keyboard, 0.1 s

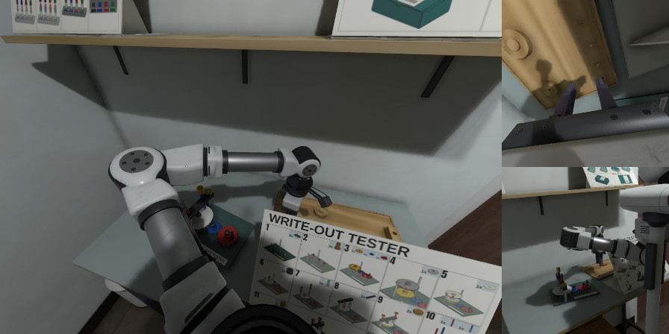R 134 489 353, -1 100 0, -47 0 -88, 38. Base. Camera 1474, 0 63 78, 100 0 0

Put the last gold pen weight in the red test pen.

> d21 f6 s6 q1
